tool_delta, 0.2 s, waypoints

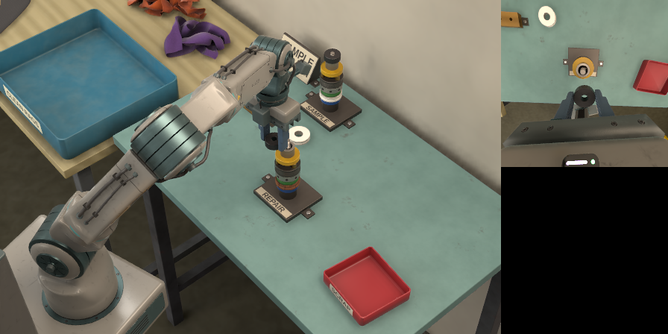R 3 1238 1238, 2 100 0, 73 -1 -68, 39. Camera 1455, -3 73 68, 100 4 0

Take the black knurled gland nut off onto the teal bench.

R460498531500500519461
